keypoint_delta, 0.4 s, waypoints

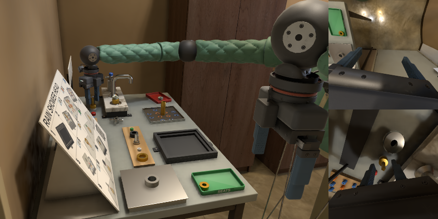R -315 442 1152, 0 100 0, 50 0 87, 44. L 192 241 361, 0 100 0, 9 0 -100, 110. Base. Camera 493, 2 38 92, 100 -5 0

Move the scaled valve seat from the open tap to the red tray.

R509450500504500504500500496 L500500500500500500500501500 B500500500
